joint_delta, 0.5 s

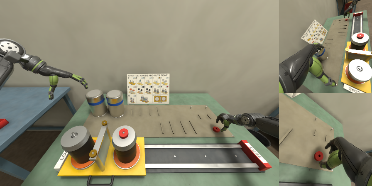R joints 90 72 -119 69 93 -26 12, 524 -568 60, 1 0 -100, 98 -20 1, 35, tips 15 12 125, 15 81 126, 6 43 74, -10 41 66, -22 39 59. L joints 85 59 -48 76 108 -99 -21, 480 331 370, -19 -15 -97, -64 77 1, 96, tips 15 24 116, 21 -118 116, 4 -119 118, -13 -119 114, -28 -116 94. Torso joints 401. Base. Head 0 34. Camera 111 -1 622, 82 0 -57, 0 -100 0

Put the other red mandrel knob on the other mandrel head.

R503501498505492499509501t500500500i500500500m500500500r500500500l500500500 Lt500499500m500499499r500500500l500500500 B500500500 E501500
